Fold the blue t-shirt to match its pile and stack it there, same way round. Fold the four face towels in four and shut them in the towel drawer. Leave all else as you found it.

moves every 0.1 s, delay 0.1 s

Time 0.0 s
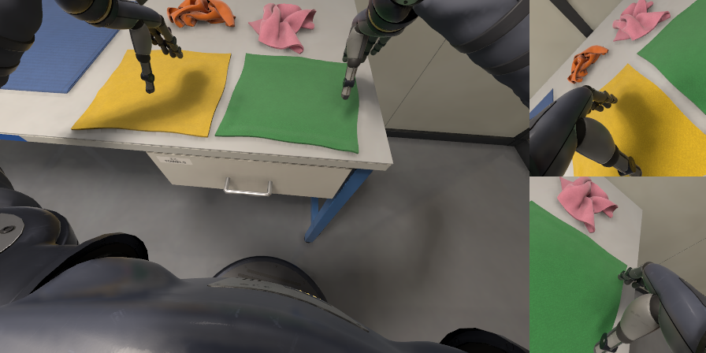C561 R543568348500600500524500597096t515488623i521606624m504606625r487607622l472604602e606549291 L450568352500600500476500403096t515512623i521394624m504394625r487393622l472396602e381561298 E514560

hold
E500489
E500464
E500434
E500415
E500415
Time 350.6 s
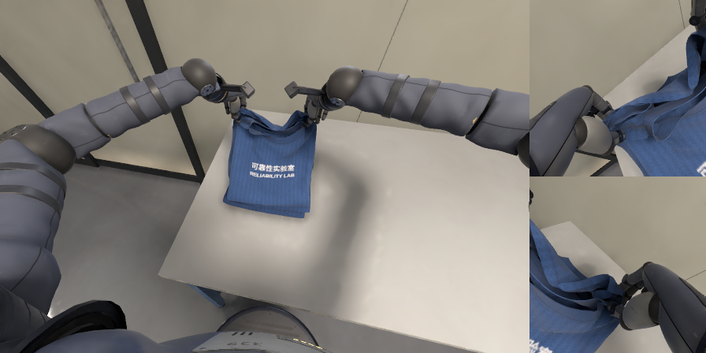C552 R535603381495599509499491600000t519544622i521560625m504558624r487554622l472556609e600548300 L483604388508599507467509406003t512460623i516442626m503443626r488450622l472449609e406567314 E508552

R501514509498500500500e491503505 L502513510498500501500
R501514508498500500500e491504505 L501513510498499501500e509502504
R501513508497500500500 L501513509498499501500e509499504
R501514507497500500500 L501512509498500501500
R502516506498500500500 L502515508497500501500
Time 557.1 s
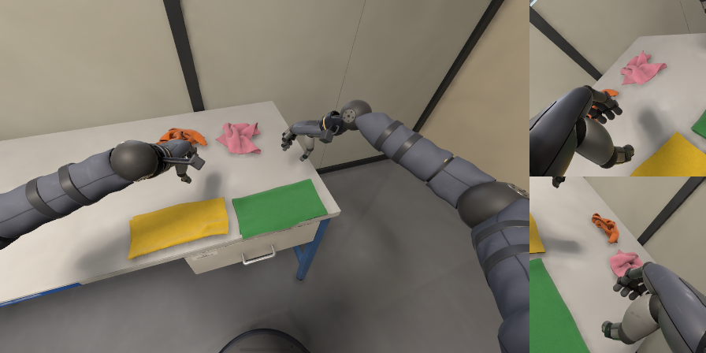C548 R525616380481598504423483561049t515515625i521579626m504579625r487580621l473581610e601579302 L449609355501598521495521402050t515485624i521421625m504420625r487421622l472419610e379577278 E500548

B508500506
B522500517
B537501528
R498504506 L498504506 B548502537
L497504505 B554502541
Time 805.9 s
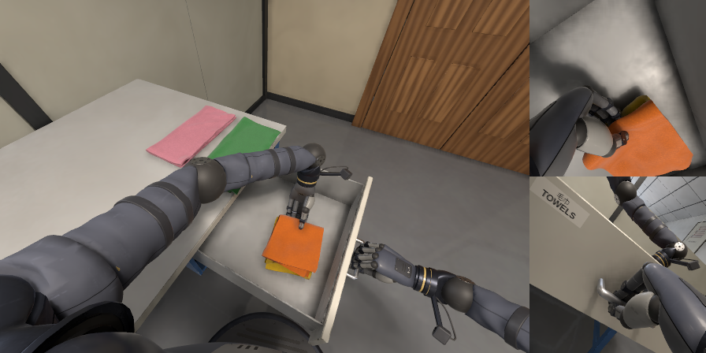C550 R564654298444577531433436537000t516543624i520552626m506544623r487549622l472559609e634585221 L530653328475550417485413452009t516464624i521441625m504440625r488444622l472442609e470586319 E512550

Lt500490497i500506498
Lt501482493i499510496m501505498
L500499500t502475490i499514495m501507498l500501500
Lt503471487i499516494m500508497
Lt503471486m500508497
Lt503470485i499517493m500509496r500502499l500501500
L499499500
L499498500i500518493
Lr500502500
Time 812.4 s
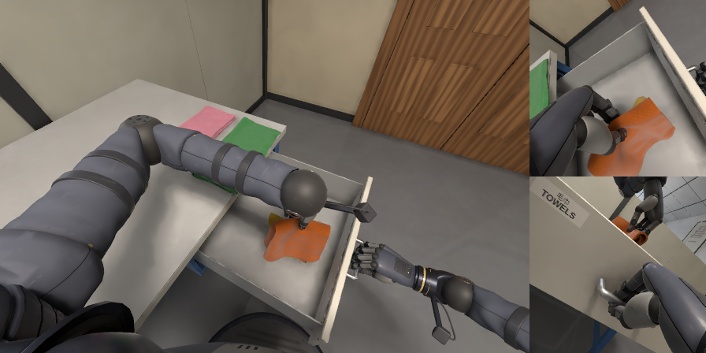C550 R564654298444577531433436537000t516543623i520553626m506543623r487549623l472559609e634585221 L525620312495598483471482406004t515459623i518439626m504441626r487446622l472446609e445568328 E512550

L500499499501500500500
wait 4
Rt500528485i499479491
R500500498t499514494i500490497m500498499
R501500498t500499500i499500500m500501500r500501500
R502501498t500499500i499502500m500502500r500502500l500502500
R502502498i499500500m500501500r500501500l500501500
R503503498t499499500i500500499m500502501r500502500l500502500
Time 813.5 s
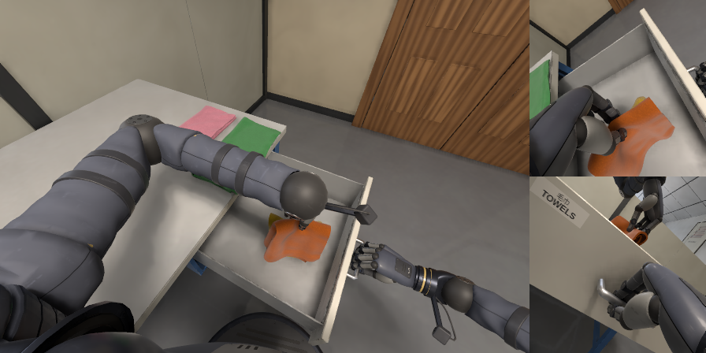C550 R564654298443576531433436537000t517541624i520555627m506544623r487550623l472560609e634585221 L525620312495599483471483406004t515459623i518439626m504441626r487447622l472446609e445568328 E512550

R503504497t499500500m500501501r500501500
R503504498t498490500i500510498m501513501r500516501l500509500
R504504498t498496500i500505498m500507501r500507500l501503500
R503503498t498488501i501511496m500517503r501509499l501510500 L500499500
R502502499t499496500i501503499m500507501r501502498l500503500
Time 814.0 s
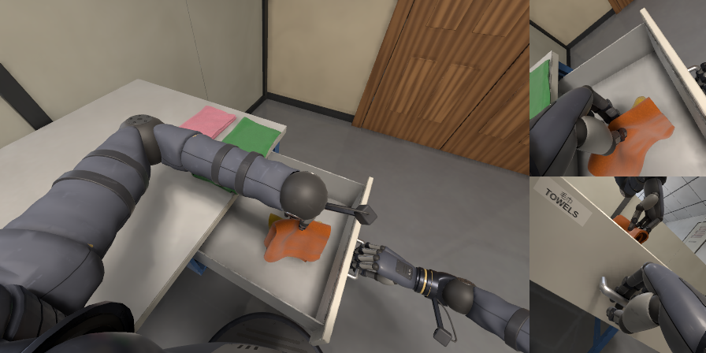C550 R565655297444577531433436537006t516535624i520560626m506553624r487560623l472566609e634585220 L525620312495599484471483406004t515459623i518439626m504441626r487447622l472446609e445568328 E512550

R501502499t499489500i501508500m499510500r501508499l500509500
R501501499t500496500i500502501m498506499r500506500l500503500
R501495500t500494500i500504501m498508500r500507500l500503500
R501488500i500503501m499506501
R501484500r500503500l500499500
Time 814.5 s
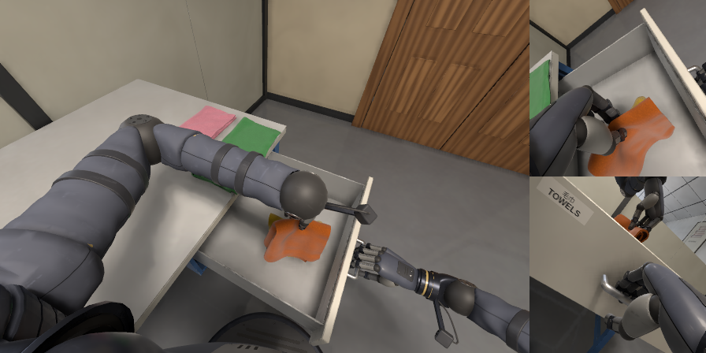C550 R566655297444577531433436537027t515526624i521568625m504567625r488568622l472574609e634585220 L525620312495599484471483406004t515459623i518439626m504441626r487447622l472446609e445568328 E512550

R501484499t500498500i500502500m500503500r500502500l501500500
R501484499
R501485500m500501500
R500491500
hold
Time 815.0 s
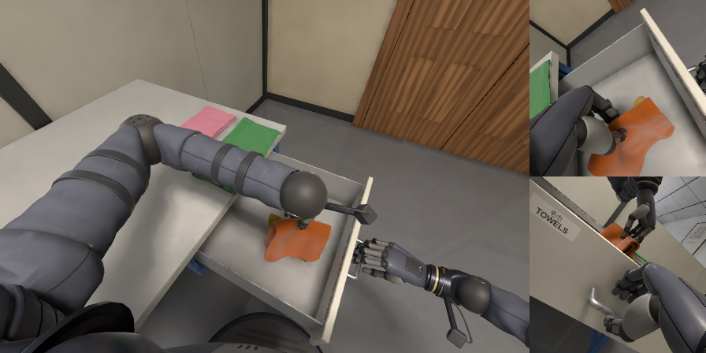C550 R566647297444577531433436537034t515523624i521571626m504572625r488572622l473574609e636579218 L525620312495599484471483406004t515459623i518439626m504441626r487447622l472446609e445568328 E512550

Rl499500500
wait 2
R501497500 L499498500
R503494500 L499495501501500500500
R505491499501501501500 L499492501501501500500
R506488499501501502500 L499491501501502499500
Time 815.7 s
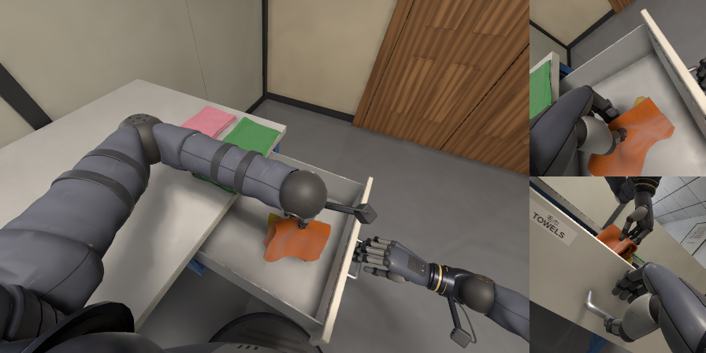C550 R567645297444577531433436537034t515523624i521571626m504572625r488572622l472574609e636577218 L525619312495599484471483406004t515459623i518439626m504441626r487447622l472446609e445567328 E512550

R507485500501501502500 L499488501502502499500
R508483500501501503500 L499485502502502500500
R509482500502501503500 L499484502502503500500
R509481501502501503500t500499501i500501500m500501500r500501500l501501500 L498484501502503499500
R508481502502501503500 L498483501502503499500
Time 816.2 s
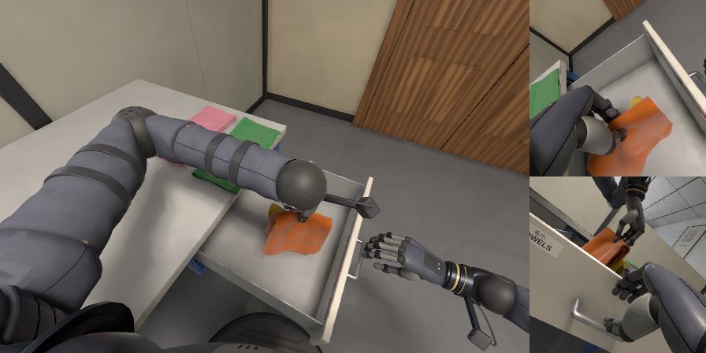C550 R571637297441573534437432537034t515523624i521571626m504572625r488572622l472574609e638572215 L524612313495599487466486407004t515459623i518439626m504441626r487447622l472446609e444563329 E512550

R507481502502501503500t500499500l500501500 L499483502502502499500e498487501
R507481502502501503500 L499483502502502499500
R507481503502501503500 L499482502502502500500
R507481504502501503500 L498481502502502500500i502521492
R506481504502501504500 L499481501501502499500
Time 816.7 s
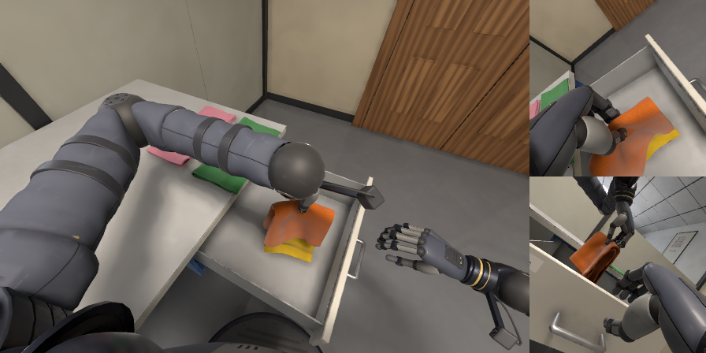C550 R575626298438569538441427535036t515521624i521572626m504573626r488573622l472575609e639565214 L523603314496600491462490408004t516459623i518439626m504441626r487447622l472446609e442557330 E512550

R506481504502501504500 L499481501501502499500
R506481504502502504500 L499481502502502500500l500501500
R505481505502502504500 L499480502501502500500
R505482505503501504500 L499480502501502499500
R504484505503501503500 L499483501501502499500
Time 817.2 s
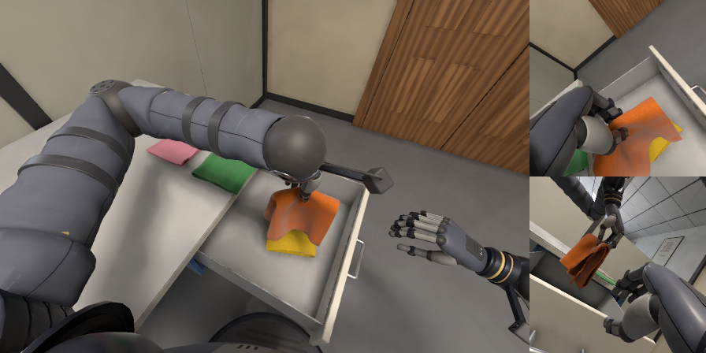C550 R578615301434563542448422534036t515521624i521572626m504573626r488573622l472575609e639561212 L523592315497600494458493409004t518459623i522439626m504441626r487447622l472446609e441552330 E512550

R504487504502501503500 L499486501
R503490503501501502500 L499489501501501500500t501473487
R502493503501501502500 L500492501
R500496502 L500496500
hold
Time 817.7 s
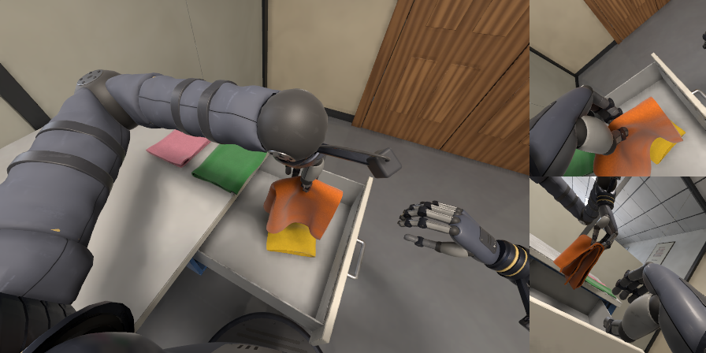C550 R580608303432558545452418532036t515521624i521572626m504573626r488573622l472575609e639559212 L523585316498600496456495410004t518459623i522439626m504440626r487447622l472447609e440548329 E512550

hold
hold
hold
hold
hold
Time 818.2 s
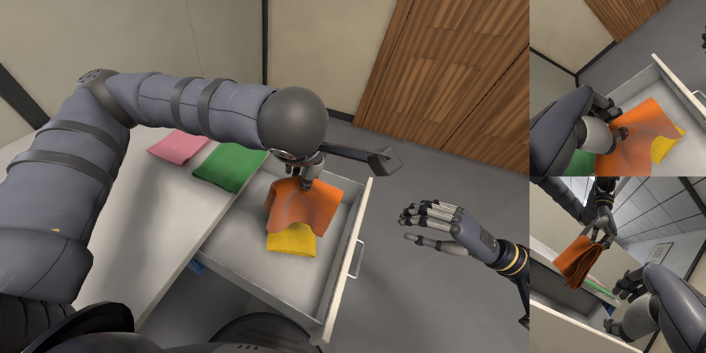C550 R580608303432557545453418532036t515521624i521572626m504573626r488573622l472575609e639559212 L523585316498600495456495410004t518459623i522439626m504440626r487447622l472447609e440548329 E512550

hold
hold
hold
hold
hold
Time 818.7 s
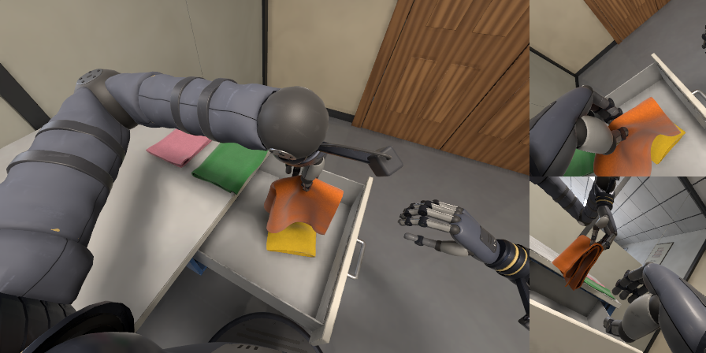C550 R580608303432557545453418532036t515521624i521572626m504573626r488573622l472575609e639559212 L523585316498600495456495410004t518459623i522439626m504440626r487447622l472447609e440548329 E512550

hold
hold
hold
hold
hold
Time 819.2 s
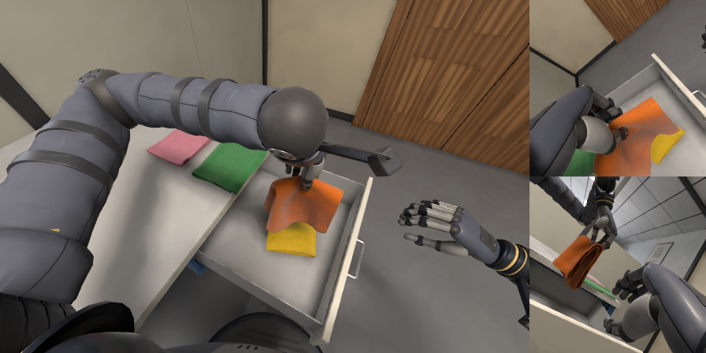C550 R580608303432557545453418532036t515521624i521572626m504573626r488573622l472575609e639559212 L523585316498600495456495410004t518459623i522439626m504440626r487447622l472447609e440548329 E512550

hold
hold
hold
hold
hold
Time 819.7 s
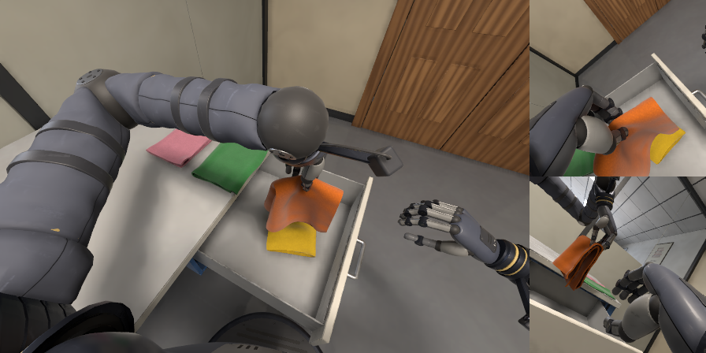C550 R580608303432557545453418532036t515521624i521572626m504573626r488573622l472575609e639559212 L523585316498600495456495410004t518459623i522439626m504440626r487447622l472447609e440548329 E512550

hold
hold
hold
hold
hold
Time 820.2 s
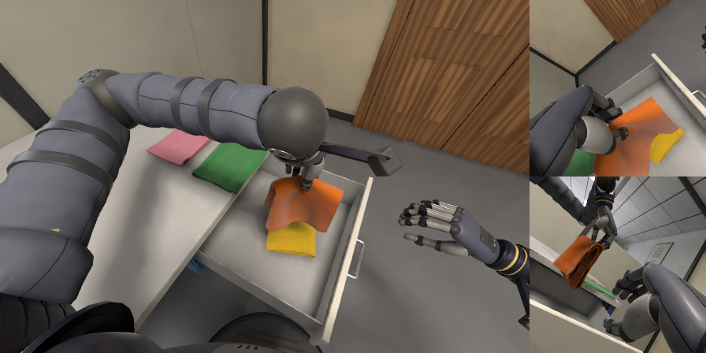C550 R580608303432557545453418532036t515521624i521572626m504573626r488573622l472575609e639559212 L523585316498600495456495410004t518459623i522439626m504440626r487447622l472447609e440548329 E512550

hold
hold
hold
hold
hold
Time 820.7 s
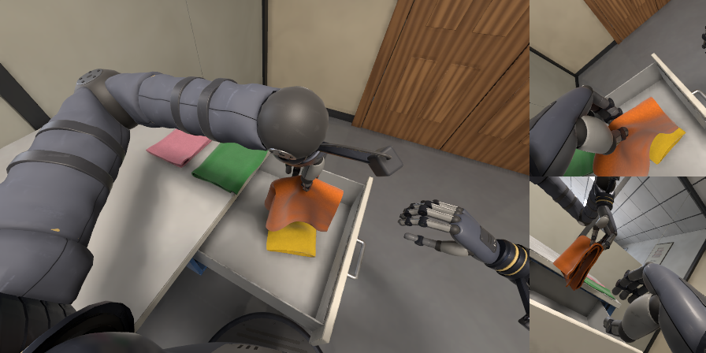C550 R580608303432557545453418532036t515521624i521572626m504573626r488573622l472575609e639559212 L523585316498600495456495410004t518459623i522439626m504440626r487447622l472447609e440548329 E512550

hold
hold
hold
L498499502
L496499504e493496499
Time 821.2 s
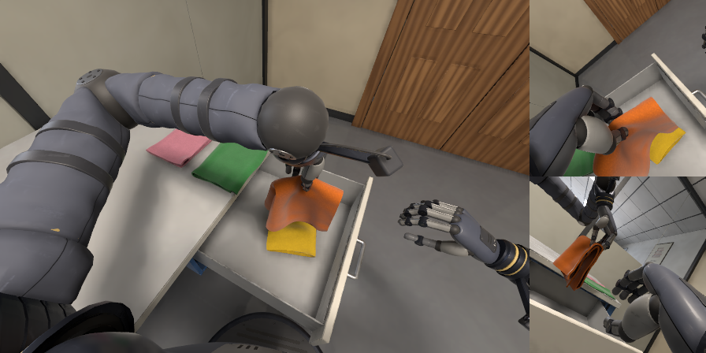C550 R580608303432557545453418532036t515521624i521572626m504573626r488573622l472575609e639559212 L523585316498600495456495410004t518459623i522439626m504440626r487447622l472447609e440548329 E512550

L493499507
L491498509500501500500
L489498511
L488498513
L487498514500501500500
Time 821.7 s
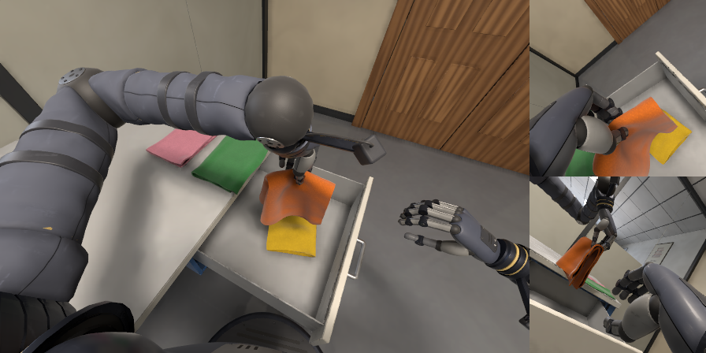C550 R580608303432557545453418532036t515521624i521572626m504573626r488573622l472575609e639559212 L519584320498600495455495411004t518459623i522439626m504440626r487447622l472447609e433547328 E512550

L487498514
L487498514
L487498514
L487498514500501500500
L487499514
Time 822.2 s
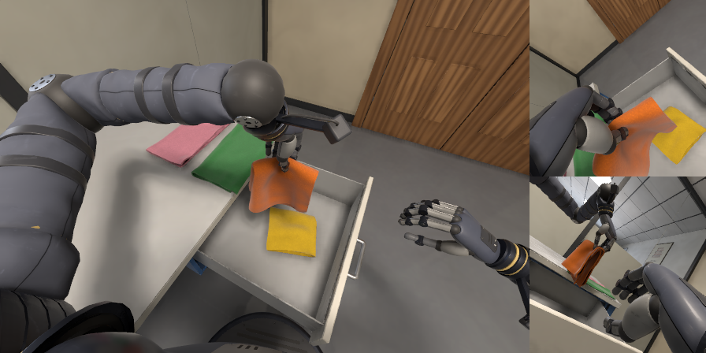C550 R580608303432557545453418532036t515521624i521572626m504573626r488573622l472575609e639559212 L512583328498600495455495411004t518459623i522439626m504440626r487447622l472447609e423548326 E512550

L489499513
L491498510501501500500
L493499507
L495499505
hold
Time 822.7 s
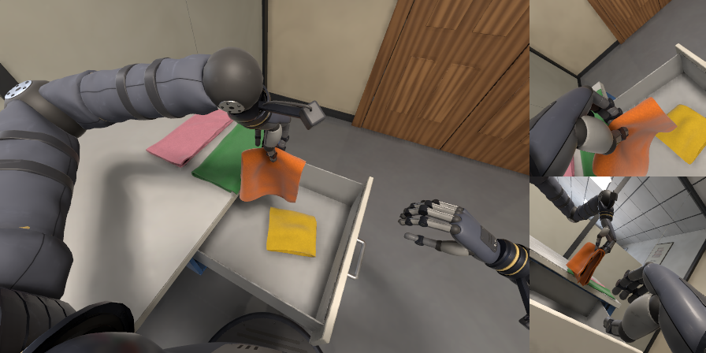C550 R580608303432557545453418532036t515521624i521572626m504573626r488573622l472575609e639559212 L506582334498600496453495412004t518458623i522439626m504440626r487447622l472447609e416549324 E512550

hold
L500500500
hold
hold
hold
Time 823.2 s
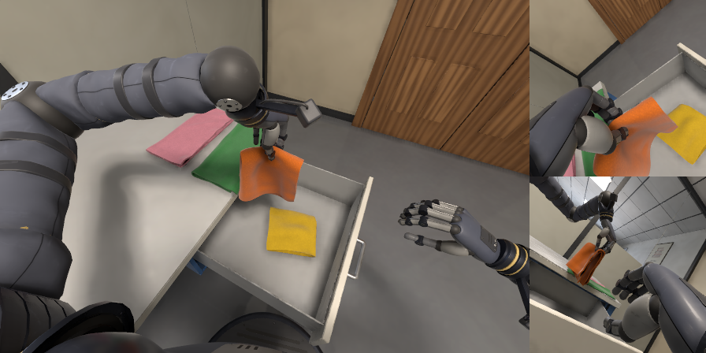C550 R580608303432557545453418532036t515521624i521572626m504573626r488573622l472575609e639559212 L505582335498600496453495412004t518458623i522439626m504440626r487447622l472447609e416550323 E512550

hold
hold
hold
hold
hold
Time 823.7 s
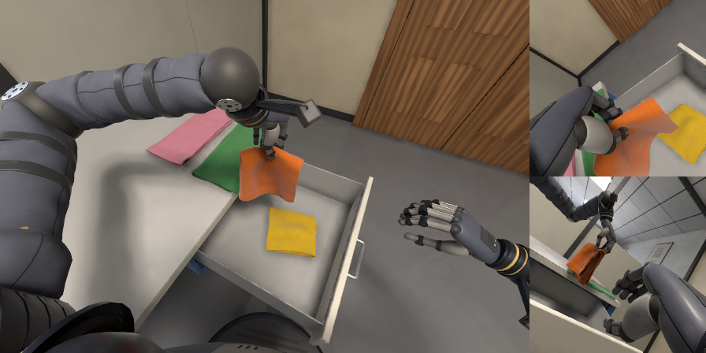C550 R580608303432557545453418532036t515521624i521572626m504573626r488573622l472575609e639559212 L505582335498600496453495412004t518458623i522439626m504440626r487447622l472447609e416550323 E512550

R500500504499502500500 L499498500
R500500509499504500500t500499500r500501500 L499497499
R500500514498506500500 L497496499
R500501519496508501500i500501500m500501500r500501500l500501500 L496494499
R498501525495511501500t500499500r500501500 L493493499
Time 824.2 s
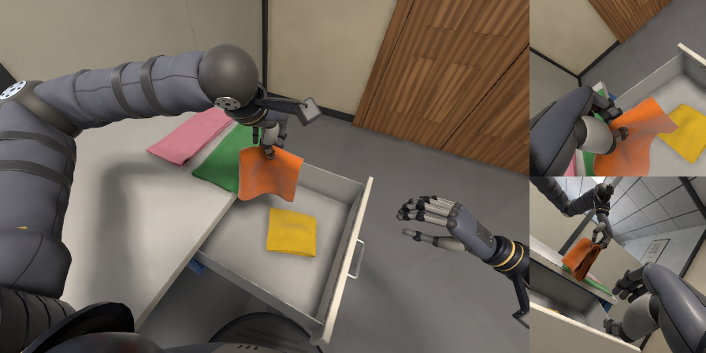C550 R580608307434558548454419536037t515521624i521572626m504573626r488573622l472575609e639560213 L505581335498600496453495412004t518458623i522439626m504440626r487447622l472447609e415549323 E512550

R497501529494513501500t500498500i500502500m500502500r500501500l500502500 L490492498499500500500
R496501530493514501500r500501500 L488492498
R494501529492514501500r500501500 L486492498
R492501527491514501500i500501500r500501500 L484491498
R490501526491513501500 L483492498e482493490
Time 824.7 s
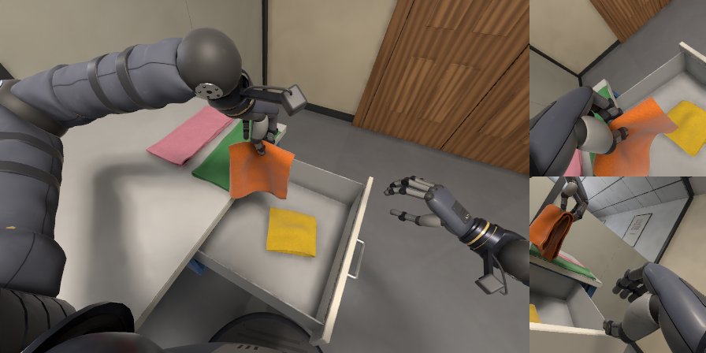C550 R579609322445563554467424556040t515519624i521574626m504575626r487575622l472577609e639567216 L499577334498600495453495412004t518458623i522439626m504440626r487447622l472447609e410548321 E512550

R489501525490512501500 L480492498e480494488
R488501523489511502500m500501500r500501500l500501500 L478493499
R488500521488511502500 L477494499
R486501518488510501500 L476495499
R483501515488509500500 L476496499
